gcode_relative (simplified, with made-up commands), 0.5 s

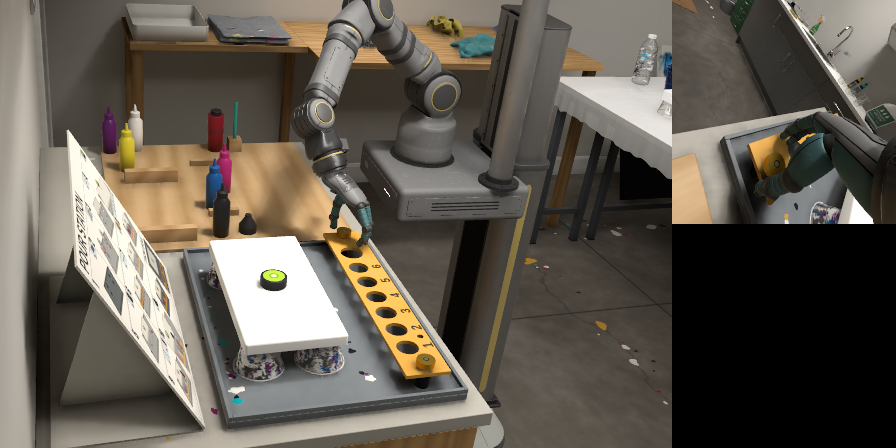R 341 364 60, 0 0 -100, -50 87 0, 62, tips 13 1 104, 18 75 106, 3 76 106. Base. Camera 772 1614 741, -27 -85 -45, -96 26 10

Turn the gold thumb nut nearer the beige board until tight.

G91 G1 X2.4 Y-1.5 Z0.2 A0.0 B0.0 C0.0 S60.8
